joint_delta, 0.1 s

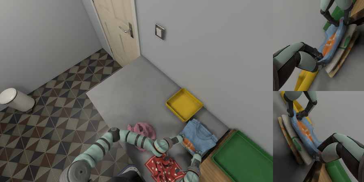R joints 55 40 -58 100 19 -65 77, 603 -81 59, 47 0 -88, 83 35 44, 3, tips 10 34 104, 13 49 105, 4 50 105. L joints 49 29 -48 98 17 -69 67, 602 49 59, 47 0 -88, -83 34 -44, 3, tips 15 -33 104, 22 -47 105, 5 -49 106. Torso joints 224. Base. Camera 374 69 983, 23 42 -88, 77 -63 -11

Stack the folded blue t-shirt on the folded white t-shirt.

R501500500497505503498497t505520491i503485494m500492496 L502499500498505498498497t501480491i494514493m499509496 B500500500
